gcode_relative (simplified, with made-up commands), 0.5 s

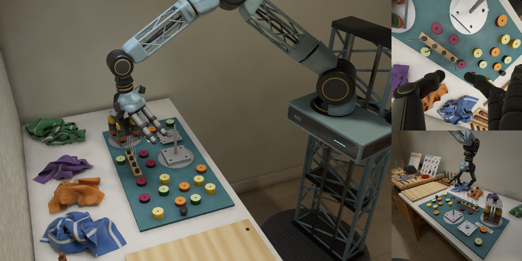R 718 -358 209, -6 11 -99, -39 91 13, 40, tips 0 -37 175, 30 120 161, 0 26 176, -30 120 161. Camera 1274 897 1104, -46 -70 -55, -83 55 0

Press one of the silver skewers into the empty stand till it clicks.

G91 G1 X6.3 Y4.2 Z-7.6 A0.3 B0.3 C0.5 S45.9
M100 (thumb) 0.0 -8.2 3.2
M100 (index) 0.0 5.2 -3.3
M100 (middle) 0.0 24.7 6.9
M100 (ring) 0.0 5.2 -3.3
